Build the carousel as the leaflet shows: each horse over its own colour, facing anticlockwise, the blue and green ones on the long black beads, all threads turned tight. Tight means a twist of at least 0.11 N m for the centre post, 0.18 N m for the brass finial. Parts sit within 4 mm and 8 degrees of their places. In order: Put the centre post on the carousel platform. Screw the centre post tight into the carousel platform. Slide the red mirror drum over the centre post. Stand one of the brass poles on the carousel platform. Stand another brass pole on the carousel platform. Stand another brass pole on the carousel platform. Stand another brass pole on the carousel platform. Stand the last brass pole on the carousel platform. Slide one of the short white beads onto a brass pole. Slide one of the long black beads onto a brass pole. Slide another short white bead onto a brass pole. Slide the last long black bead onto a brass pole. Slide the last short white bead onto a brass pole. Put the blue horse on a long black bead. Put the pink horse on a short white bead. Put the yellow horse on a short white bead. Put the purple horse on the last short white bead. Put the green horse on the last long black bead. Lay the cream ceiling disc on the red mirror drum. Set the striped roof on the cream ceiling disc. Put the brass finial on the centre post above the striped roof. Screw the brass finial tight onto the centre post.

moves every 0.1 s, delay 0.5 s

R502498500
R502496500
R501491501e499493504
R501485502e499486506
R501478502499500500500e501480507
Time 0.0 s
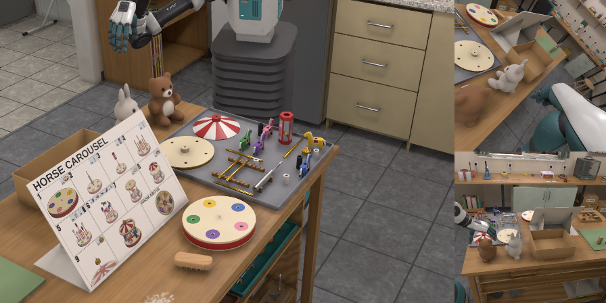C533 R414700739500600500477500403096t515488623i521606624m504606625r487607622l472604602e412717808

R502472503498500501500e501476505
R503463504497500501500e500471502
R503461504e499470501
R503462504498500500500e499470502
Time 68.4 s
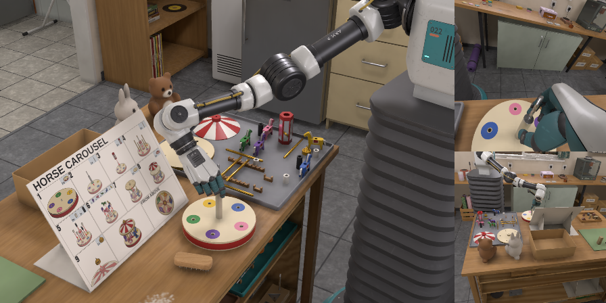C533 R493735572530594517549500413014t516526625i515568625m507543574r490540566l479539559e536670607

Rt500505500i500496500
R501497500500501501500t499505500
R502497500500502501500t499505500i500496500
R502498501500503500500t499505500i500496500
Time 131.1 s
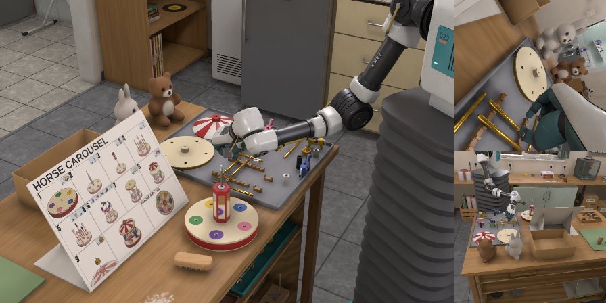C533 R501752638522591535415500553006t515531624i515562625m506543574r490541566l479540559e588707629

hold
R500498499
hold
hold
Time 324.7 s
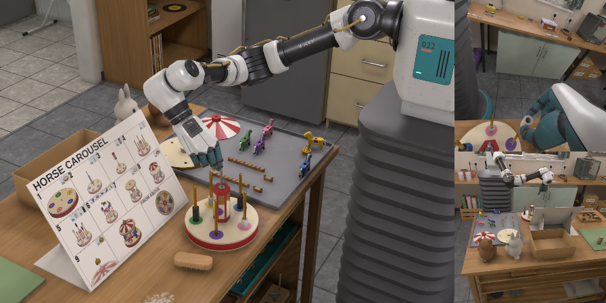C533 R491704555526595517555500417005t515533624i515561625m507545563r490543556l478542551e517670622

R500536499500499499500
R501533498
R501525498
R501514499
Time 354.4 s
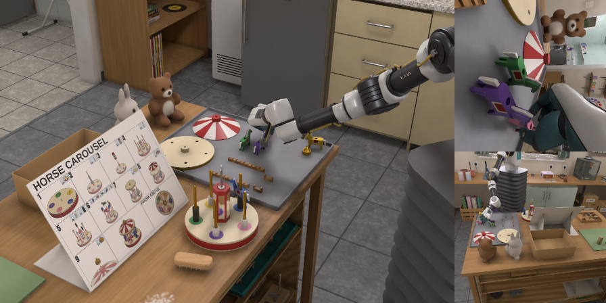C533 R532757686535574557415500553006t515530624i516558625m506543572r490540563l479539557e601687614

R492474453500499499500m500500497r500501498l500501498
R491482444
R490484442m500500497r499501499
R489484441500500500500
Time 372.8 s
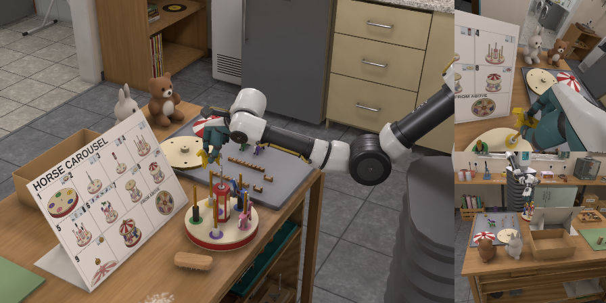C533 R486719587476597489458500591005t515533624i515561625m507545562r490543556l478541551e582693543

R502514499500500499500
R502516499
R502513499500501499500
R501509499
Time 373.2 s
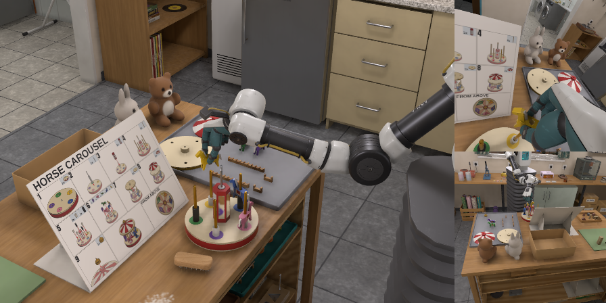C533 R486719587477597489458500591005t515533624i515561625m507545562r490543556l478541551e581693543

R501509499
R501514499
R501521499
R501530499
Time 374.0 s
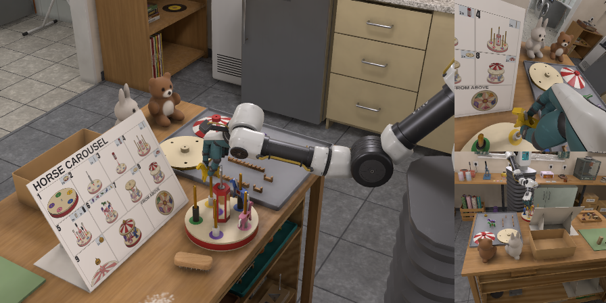C533 R486730587478597489459501591005t515533624i515561625m507545562r490543556l478541551e583694543

R501511499
R501504499
hold
hold
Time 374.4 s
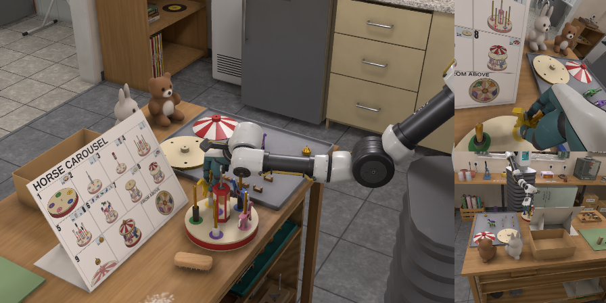C533 R487743587478597489459501591005t515533624i515561625m507545562r490543556l478541551e584695544

hold
hold
Rt501505499i501495499
Rt500499500i500499500
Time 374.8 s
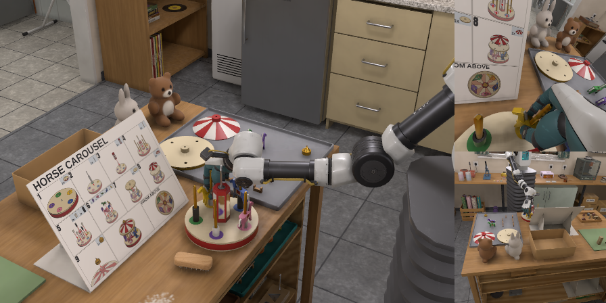C533 R487748587478597489459501591005t515533624i515561625m507545562r490543556l478541551e584695544

Rt500498500i500502500
Rt500496500i500504500
hold
Rt500497500i500502500m500500501r500499501l500500501
Rt500498500m500499505r500498504
Ri500501500m500498507r500499503l501498505
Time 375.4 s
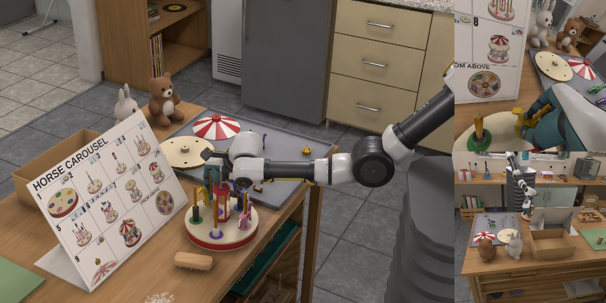C533 R487748587478597489459501591007t515532624i515562625m507545562r490543556l478541551e584695544

R500491499t500499500m500497505r500498506l500499503
R500479499m500498504r500499504l501497504
R500466499m500499503l501498503
R501459499r500500502l501499503
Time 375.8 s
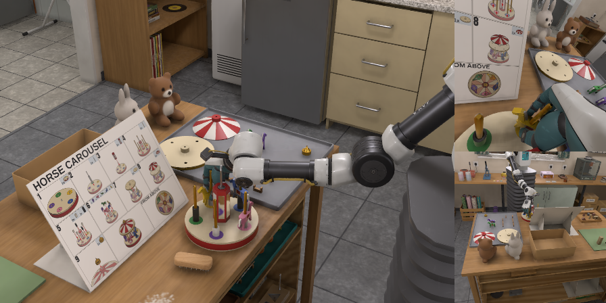C533 R487748587478597489459501591012t515528624i515566625m507545563r490543556l478542552e584695544

R503456501500499500500m500500502r500500502
R507456506500498500500m500501502r500500502
R516465517500496500500r500500502l500500501
R527480532499492500500
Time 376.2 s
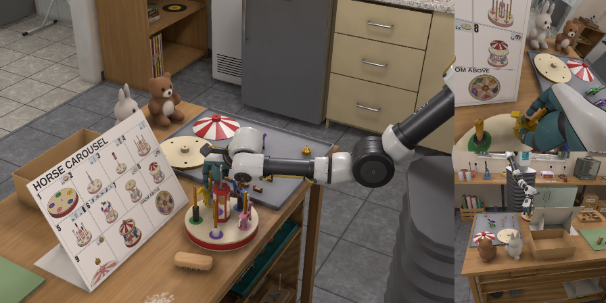C533 R486744587478597489459501591012t515527624i516567625m507542570r490540562l478539556e584695544

R536493542499490499500m499501501l500501501
R539497546499489499500
R539498546499489499500
R538498545499488500500m500501501
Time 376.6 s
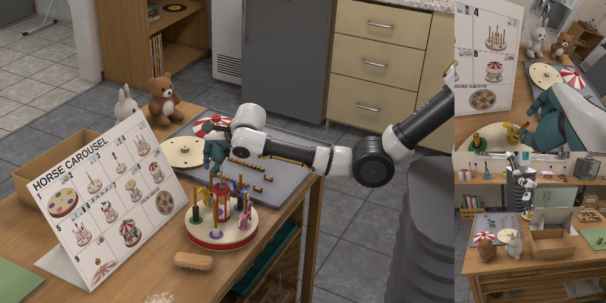C533 R488727588478597489457501590012t515527624i516567625m507542572r490540565l479539558e584695544

R538498544499488500500
R538498545499489499500
R537497544499489499500
R536498543499489500500
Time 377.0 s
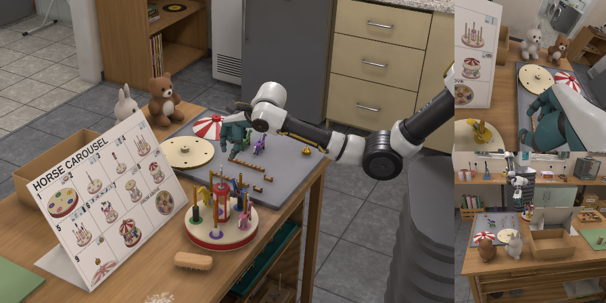C533 R503725608481597484444503583013t515527624i516567625m506543574r490540566l478539559e598700563

R531498536499491500500
R524498527499494500500
R514497515499496500500
hold
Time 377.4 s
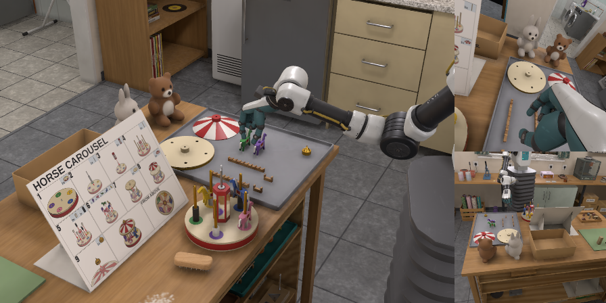C533 R516725623484597480433504574013t515527624i516567625m506544574r490540566l479539559e610698579

hold
R500499498
hold
B501499500
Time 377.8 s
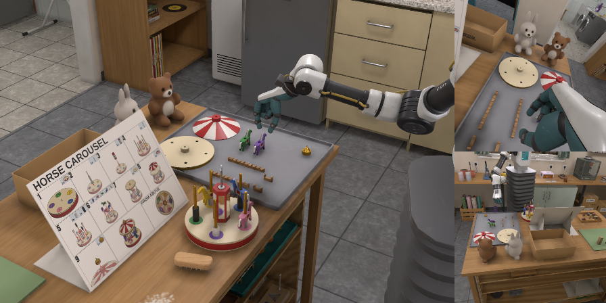C533 R528725637487596477425505566013t515527624i516567625m506544574r490540566l479539559e624690595

B506492500
B515480501
B524469502
B528463503
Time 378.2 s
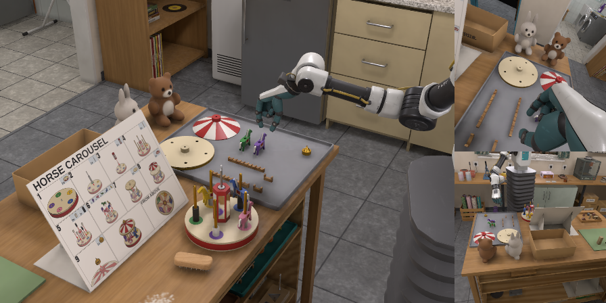C533 R528724638487596477424505565013t515527624i516567625m506544574r490540566l479539559e625689597

B527464503
B521472502
B511485501
hold
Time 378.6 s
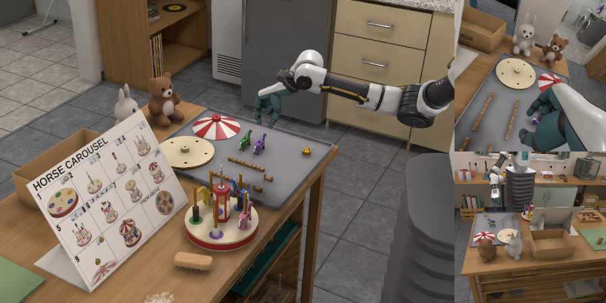C533 R526723642486596478424504565013t515527624i516567625m506544574r490540566l479539559e623689601

hold
hold
hold
hold
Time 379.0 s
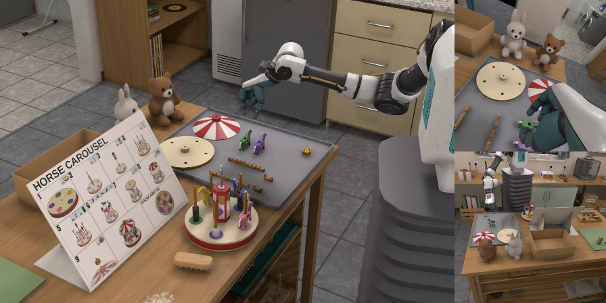C533 R516726661488596476424506565013t515527624i516567625m506544574r490540566l479539559e614689618

hold
hold
R501497497
hold
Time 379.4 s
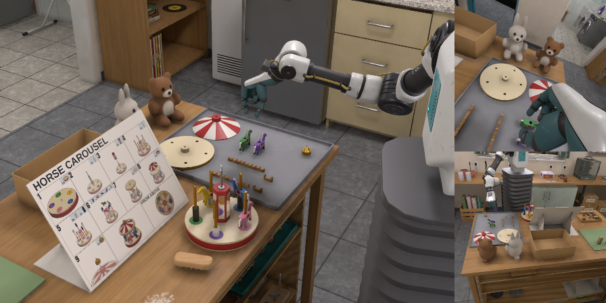C533 R518723657487597478424505565013t515527624i516567625m506544574r490540566l479539559e615689618

hold
R507507505501497501500t500501500i499498500
R514517513501495502500t501503499i500497499m500500499
R521527521502492502500t501500500i499500500m500499500
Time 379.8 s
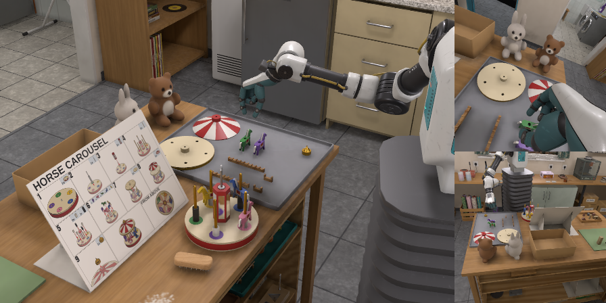C533 R517725659487596477424506565013t515527624i516567625m506544574r490540566l479539559e614689619

R524531523502491503500t500504499i500496499m500500499
R522530520502492502500t500507499i501493499m500500497r500500497l500500498
R516525513502495502500t501510497i502490497m500500497l501500497
R507514506501497501500t500497501i500503501m500500502r500500501l500500501
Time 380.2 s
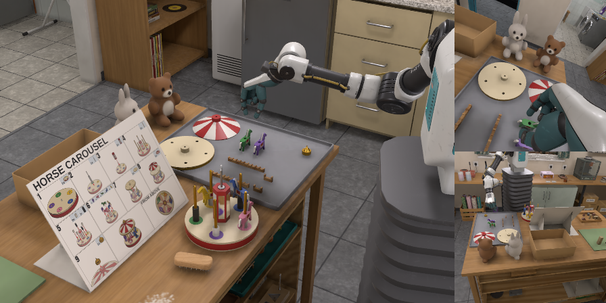C533 R518727660487596477422504563012t515528624i515566625m506544574r490540566l479539559e615688619

Rm500500502r500500502l500500502
R500498499m500500502
Rm500500501r500500501
hold
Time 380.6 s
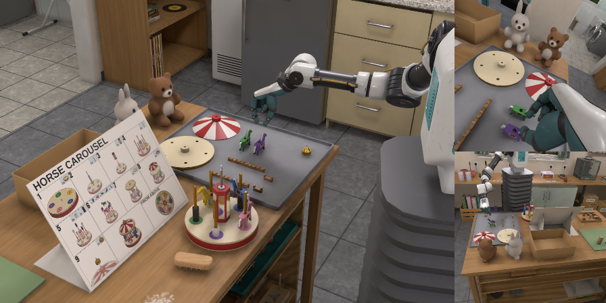C533 R527739669487597478416501554004t515533623i516561624m506544572r490540564l478539558e621686622

hold
R500507499
R500516500
R500521500500501500500
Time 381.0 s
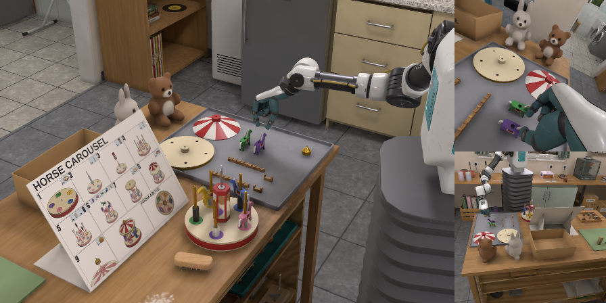C533 R528742670486597478415500552010t515529624i516565625m506543574r490540566l478539560e621686622

R500519500
R501513500
R501508499
hold
hold
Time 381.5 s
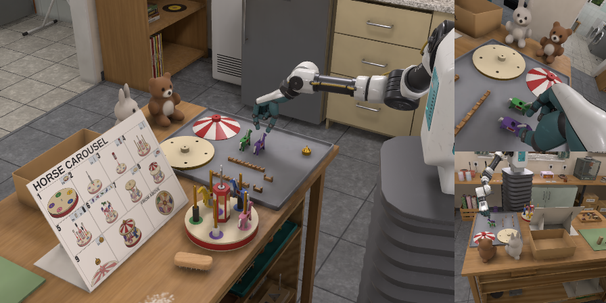C533 R528746670486597478415500553011t515529624i516565625m506543574r490540566l478539560e620687621

hold
Rt500505500i500495500
hold
Rt500505500i500494500
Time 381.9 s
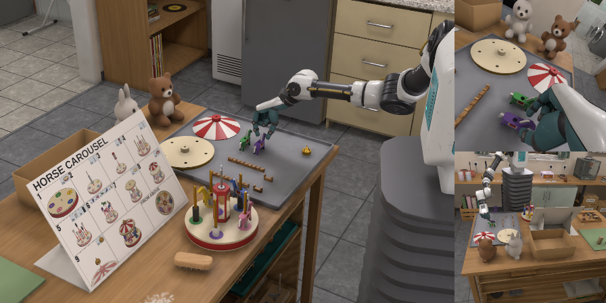C533 R528751670486597478415500553011t515529624i516565625m506543574r490540566l478539560e617689619

Rt500504500i501494500
Rt500504500i501495500
Rt499504500i500497500
Rt500505498i500494498m500500499r500500499
Rt501510496i502488495m500500497r500500497l501500498
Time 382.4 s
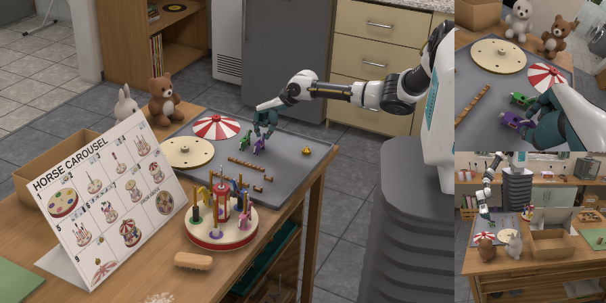C533 R528751670486597478415500553004t515533624i516561626m506543574r490540566l478539560e617689619

R500498499t502515494i503483493
R500492499i503485494m500500497r500500497l501500497
R501484498t502516495m500500497r500500497
R501475497501501500500m500500497r500500497l501500498
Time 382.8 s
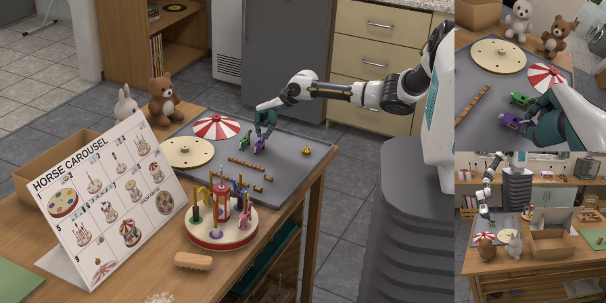C533 R528751670486597478415500553001t515535625i516558626m506543574r490540566l478539560e617689619

R501469492500503500500m500500497r500500497l500500498
R499465479500509500500
R499463466500516500500m500500497r500500497l500500498
R498461456500520500500
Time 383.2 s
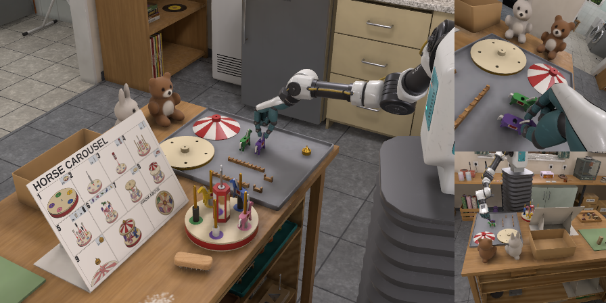C533 R528750670486597478415500553000t515536624i517556625m506544571r490540563l479539557e617689619

R497459453499521500500m500500497r500501498l500501498
R496460453499521500500
R495460454499522500500
R496460455499521500500t503515494m500501498r499501499l500501498
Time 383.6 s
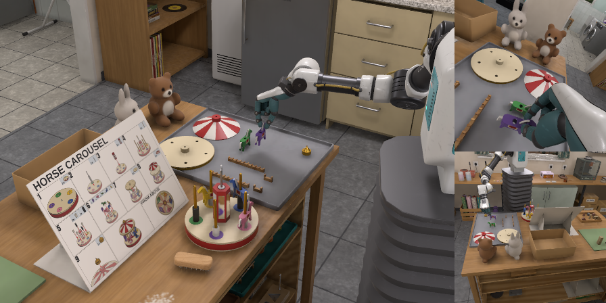C533 R528737664484597480422500563000t515536624i517556625m506544567r490540559l479540554e627687621

R496462457499520500500
R497470465499516499500
R497478473499512499500t503515495r500501499
R498488485500506499500
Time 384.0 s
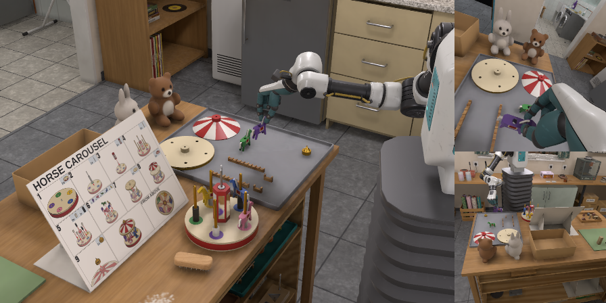C533 R527723648479597485440500580000t515536624i517556625m506544564r490541557l479540553e630691617

hold
hold
R500499499
hold
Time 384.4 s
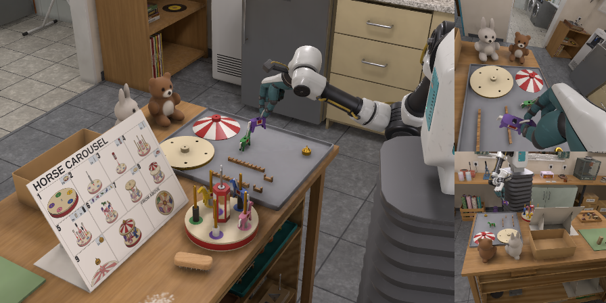C533 R526710633476596490462500593000t515536624i517556625m506545563r490542557l478541551e618702601

hold
hold
R499498498
R499498498
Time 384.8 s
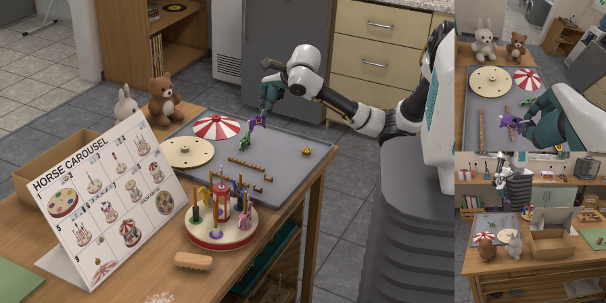C533 R526708631476597491466500594000t516536624i517556625m506545563r490542556l478541551e612704595

hold
hold
B500502500
B501508498
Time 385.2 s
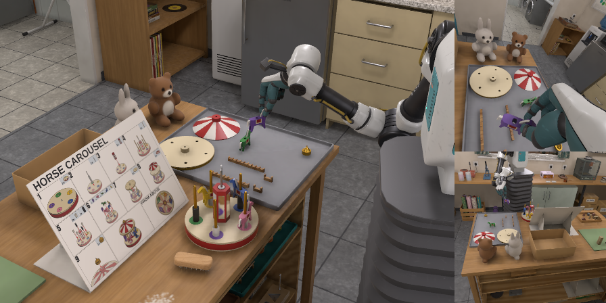C533 R525708631476597491466500594000t516536624i517556625m506545563r490542556l478541551e612705595

B501517496
B502527493
B503536492
B504545490
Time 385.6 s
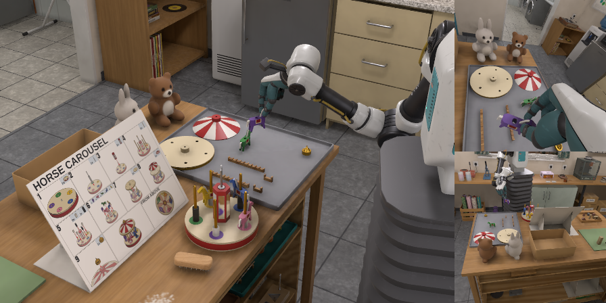C533 R525708631476597491465500594000t516536624i517556625m506545563r490542556l478541551e612705595

B504552488
R499499499t504516495r500501500 B504558486
B505562485
B505566484
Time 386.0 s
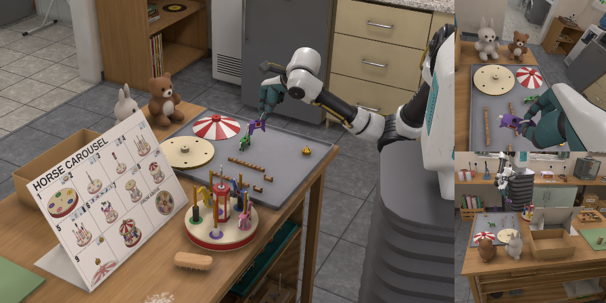C533 R525708622476597491467500594000t516536624i517556625m506545563r490542556l478541551e609705583

B505568484
B506569484
B506569484
B505566484
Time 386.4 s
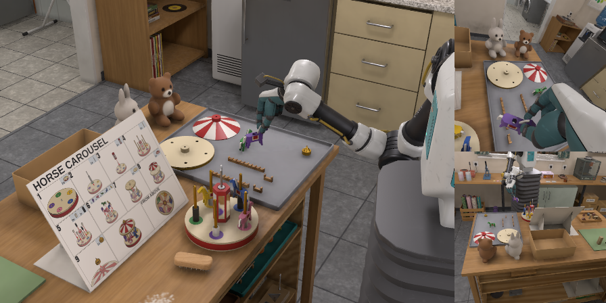C533 R522708605475597492470500596000t516536624i517556625m506545563r490543556l478541551e607705567

B505563485
B505557487
B504551488
B503544489
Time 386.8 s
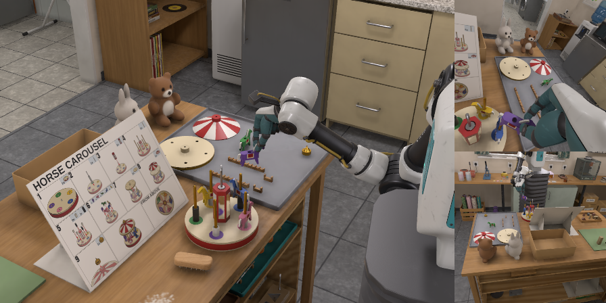C533 R518708581475597493475500597000t517536624i517556625m506545563r490543556l478541551e601705540

B502536492
B502528494
B501518496
B501508498
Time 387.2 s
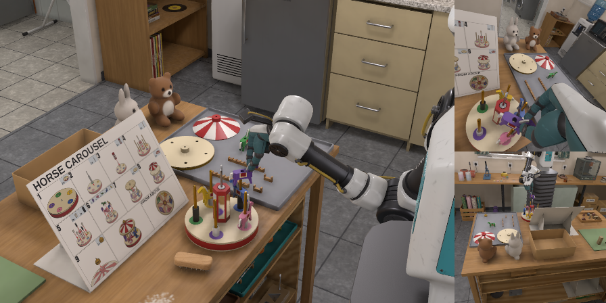C533 R513708558475597495480500598000t517536624i517556625m506545563r490543556l478541551e594704510

hold
hold
hold
hold
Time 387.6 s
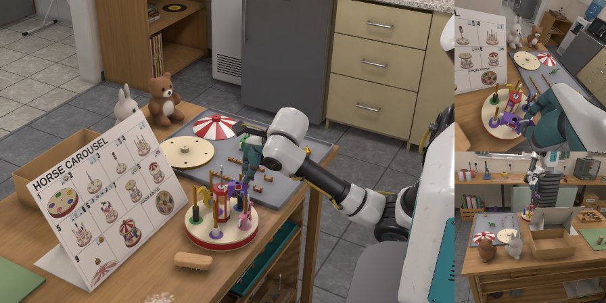C533 R511708548475597495482500598000t517536624i517556625m506545563r490543556l478541551e591704500

hold
hold
hold
hold
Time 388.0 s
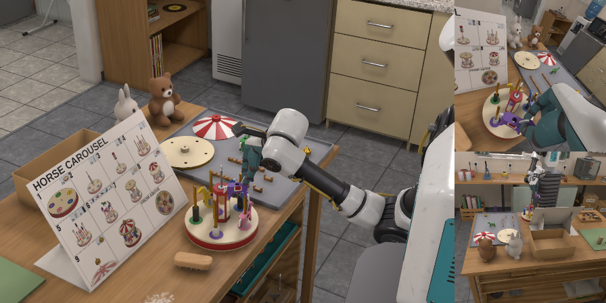C533 R511709549475597495482501598000t517536624i517556625m506545563r490543556l478541551e590704498

R495501502500504500500
R489503503501509500500
R482506505501514501500
R479508506502517501500
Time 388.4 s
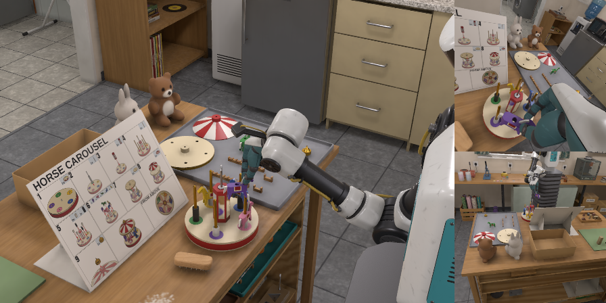C533 R510708547475597495482500598000t517536624i517556625m506545563r490543556l478541551e589705498

R478509507502517500500t501516494
R480509507501517500500
R484506506501514500500
R489503504501510501500
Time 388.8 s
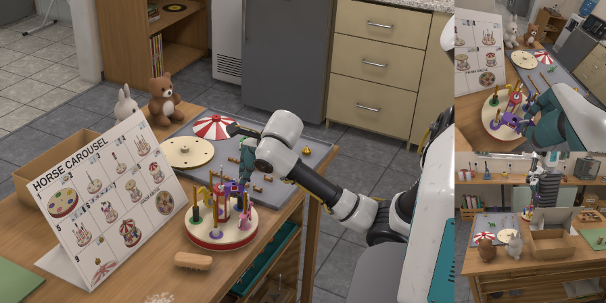C533 R508709549474597497489500599000t517536624i517556625m506545563r490543556l478541551e586705495

R495501501
hold
hold
hold
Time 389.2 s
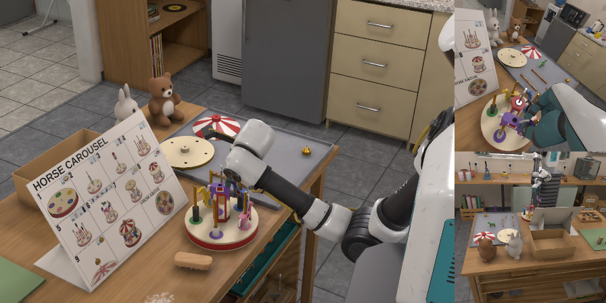C533 R499713552474596505513499599000t517536624i517556625m506545563r490543556l478541551e572705488

hold
hold
hold
R502498499
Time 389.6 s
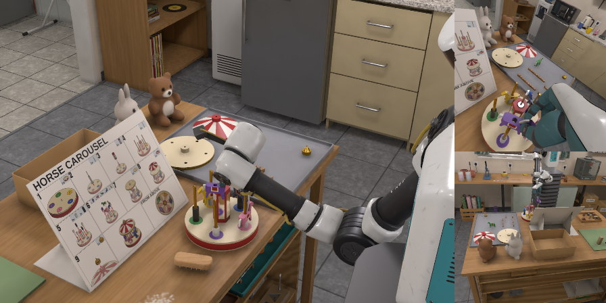C533 R497714554474596507519498598000t517536624i517556625m506545563r490543556l478541551e567703487

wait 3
R499507499500501499500
R498516500
R498517500
R499513499500501500500
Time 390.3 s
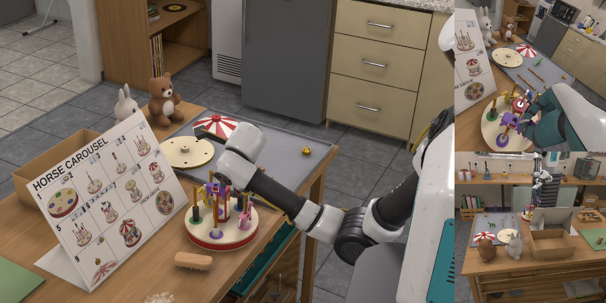C533 R498714554474596507519498598000t517536624i517556625m506545563r490543556l478541551e568703487

R500511499
R501516498
R501525498
R501534498
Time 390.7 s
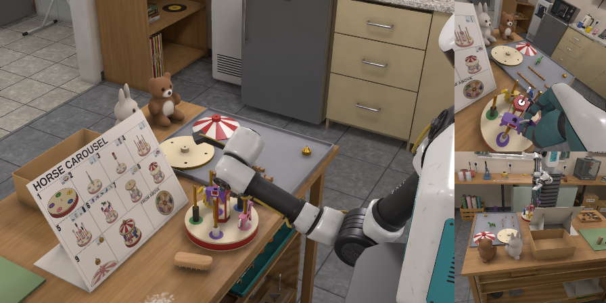C533 R497719554475596507519498598000t517536624i517556625m506545563r490543556l478541551e568704486

R502537498
R502536498
R501527498
R500516498
